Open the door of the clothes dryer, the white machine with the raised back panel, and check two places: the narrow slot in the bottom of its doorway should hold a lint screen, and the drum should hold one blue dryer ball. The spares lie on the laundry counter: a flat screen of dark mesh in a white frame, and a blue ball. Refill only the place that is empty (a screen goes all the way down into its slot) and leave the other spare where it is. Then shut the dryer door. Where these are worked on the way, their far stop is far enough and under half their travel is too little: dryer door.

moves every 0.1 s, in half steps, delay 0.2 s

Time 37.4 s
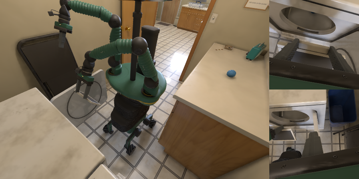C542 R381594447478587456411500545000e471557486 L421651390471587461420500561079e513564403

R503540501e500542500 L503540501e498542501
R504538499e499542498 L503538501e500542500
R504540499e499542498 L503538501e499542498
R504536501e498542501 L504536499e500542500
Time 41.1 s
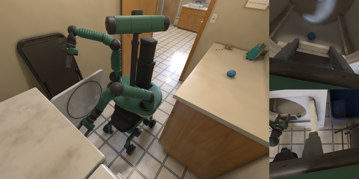C542 R381632447478587456411500545000e470597485 L405735350446545429421500561079e480638391

L483508472
L490506482
L495504491
L499500496
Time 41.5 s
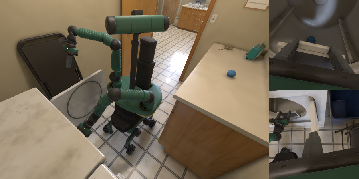C542 R381632447478587456411500545000e470597485 L399738343445543428421500561079e478643389

hold
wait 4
L500496500
L498496501498500501500
hold
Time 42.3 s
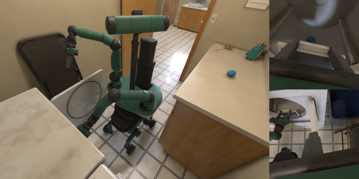C542 R381632447478587456411500545000e470597485 L399739342445543428421500561079e478644389

hold
hold
L503500501
L503506501
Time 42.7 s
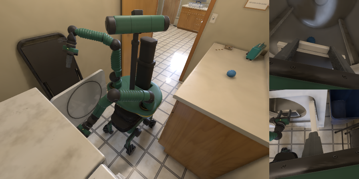C542 R381632447478587456411500545000e470597485 L398739342445542428421500561079e478644389

L502514499
L502522499e496522489
L503530501e494528489
L504536501
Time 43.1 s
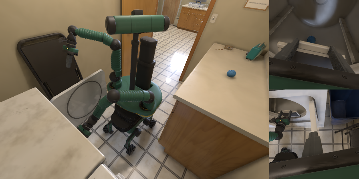C542 R381632448478587456411500545000e470597485 L399743342445542428421500561079e477647388

L503542501
L502550499
L503560501
L503566501
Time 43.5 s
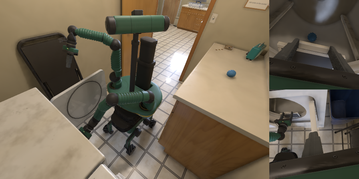C542 R381632447478587456411500545000e470597485 L399753342445542428421500561079e474655387

L501566502
L501564502
L503556501
L503548501e499546496
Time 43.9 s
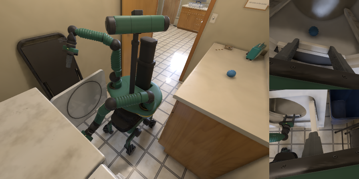C542 R381632447478587456411500545000e470597485 L399767342445542428421500561079e471669388

L503534501
L502522499
L502510499
L503506501
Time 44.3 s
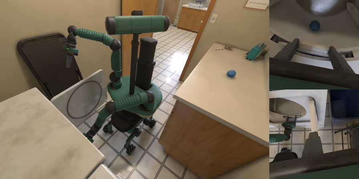C542 R381632447478587456411500545000e470597485 L399776342445542428421500561079e471677388

hold
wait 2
L503502501
L503500501502500499500
L503498501
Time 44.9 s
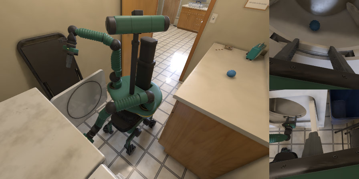C542 R381632448478587456411500545000e470597485 L399776342444541428421500561079e471678388

L503498501500500500514
hold
hold
L500494500
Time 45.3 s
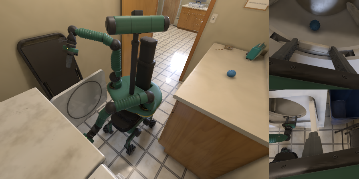C542 R381633447478587456411500545000e470597485 L399776342444541428421500561093e471678388

L503494501
L507486508
L513476515
L521462527502500499500
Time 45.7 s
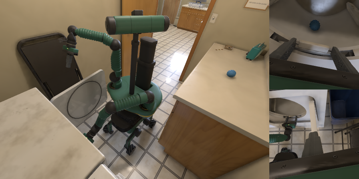C542 R381632447478587456411500545000e470597485 L399775343444541428421500561093e471676388

L531452538505500496500
L539446550508500493500e508424499
L546446559511500490500
L548446562515498489500
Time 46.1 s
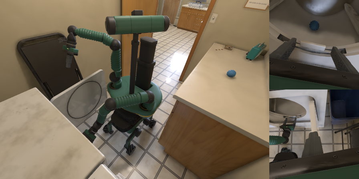C542 R381632447478587456411500545000e470597485 L406766351445545430421499561093e472663389

L550446564515498489500
L550444564515500487500
L549446562515500487500
L542456552513498489500
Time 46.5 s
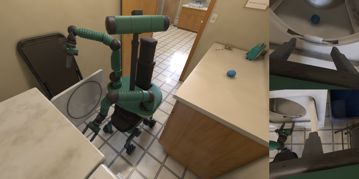C542 R381633447478587456411500545000e470597485 L416755364449557436421499562093e477644391

L531468536510498492500e523458505
L517482520
hold
hold
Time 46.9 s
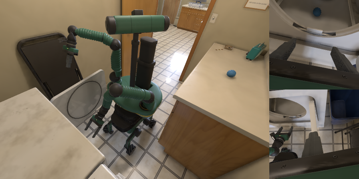C542 R381632447478587456411500545000e470597485 L422748372453564440421499561093e482634393

hold
hold
hold
B493501504
B481503511
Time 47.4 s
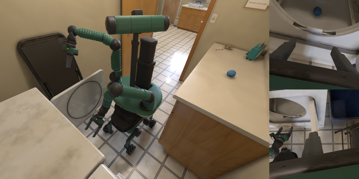C542 R381633447478587456411500545000e470597485 L423749373453564439421500561093e481634393

B469505519
B458506526
B448507531
B442507534
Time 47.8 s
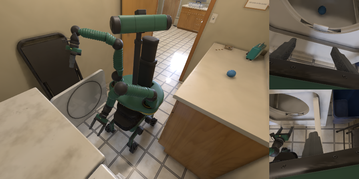C542 R391633449481587455408500540000e479597492 L437749376456564437418499557093e495634400

B439507536
B440508536
B443508534
B449507530
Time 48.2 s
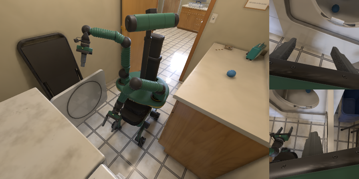C542 R413632454485587454405500530000e494597506 L465748387463564433412499547093e520634416

L500498500 B459505524
B471504518
B483502510
hold
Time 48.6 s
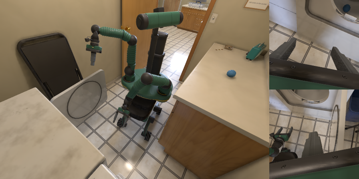C542 R427632460489587452403500523000e504597517 L485748396468564430409499541093e537634430

R499498498
hold
hold
hold
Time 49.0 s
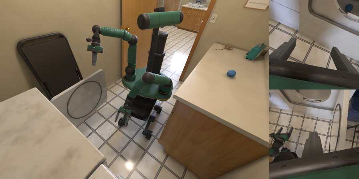C542 R427633460489587453402500522000e505597518 L486749397469564430408500540093e538634431

R494504506500498500500 L510496497500498500507
R482514510500494500500 L520498491500496500513
R464526518500488500500 L536498486500492500500
R449536525498484501500 L549496482500490500504
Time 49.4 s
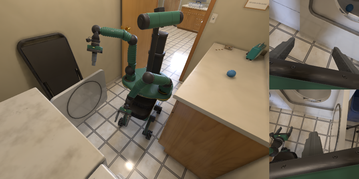C542 R426634461490587452402500520000e503596517 L488749396470564430408500539106e539634431

R434546530498480501500 L560496476500488500500
R425554535498476501500 L569498471500486500500
R419558537501476502500 L574498474500484500500
R419560537501476502500 L574498476500482500500
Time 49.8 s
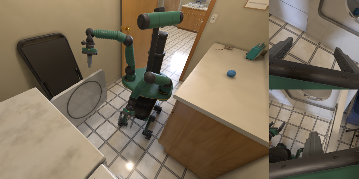C542 R412644467498587451400501505000e490598511 L500749391476564427405499531110e542632428

R423558535499476503500 L575498480500482500500
R427560534498476501500 L576498482500484500500e520496485
R440566530498480501500 L569498486498486501500e520498483
R456574521499486503500 L560498489500486500500e515500487
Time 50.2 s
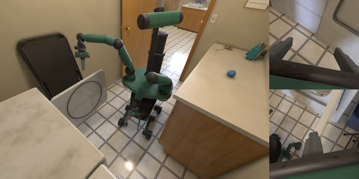C542 R395657474507587451401501487000e468605505 L515749387485565425402499519110e547630426

R476580510499492503500 L544498492499490498500
R496584501499496503500 L528496495499494498500
R512582492 L514498498500496500500
R523570486
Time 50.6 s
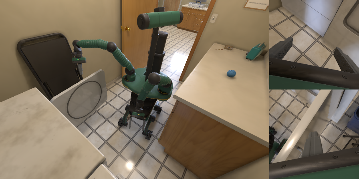C542 R389676477511586451402500479000e459610504 L525749385491564424401500512110e549630424

R534550481501504502500
R544532475500504500500
R558512464498506501500
R571504452497508499500
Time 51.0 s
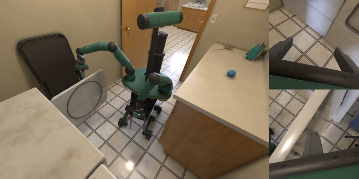C542 R394688473509586450402499481000e464608503 L525749385491564424401499511110e549630423

R576496442496510499500
R578494435495512497500
R579494426493514498500
R577494420493514498500
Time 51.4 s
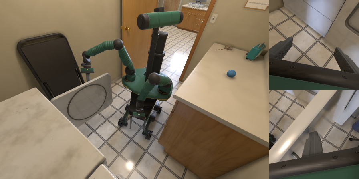C542 R409689461505584447401499489000e478601504 L525749385491564424401499511110e549630423

R572496416493514498500
R566496411493514498500
R558496408493514498500
R553494403491514499500
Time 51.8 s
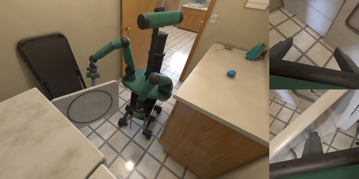C542 R424689443499582442400499500000e490598507 L525749385491564424401499511110e549630424

R545494399492514501500
R539496395492514501500
R533496393492514501500
R524496391492514501500
